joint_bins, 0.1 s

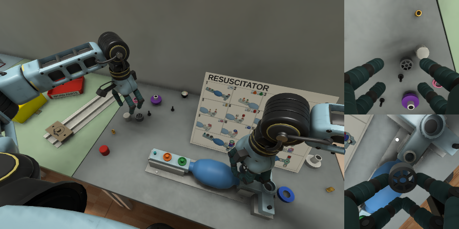R joints 106 33 -108 122 -83 75 44, 357 -67 142, 0 0 -100, -74 -67 0, 27, tips 19 -20 129, 19 23 131, -19 5 130, -19 -4 130. L joints 57 72 -57 108 -99 95 105, 440 352 132, 0 0 -100, 29 96 0, 45, tips 19 30 131, 19 -30 131, -19 -30 131, -19 30 131. Torso joints 668. Base. Camera 122 33 583, 58 27 -77, 42 -91 0

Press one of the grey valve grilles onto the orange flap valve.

128 128 128 128 128 128 128 28 128 128 128 128 128 128 128 128 128 128 128 128 128 128 128 128 128 128 128 102 128 128 128 128 128 128 128 128 128 128 128 128 128 135 120 139
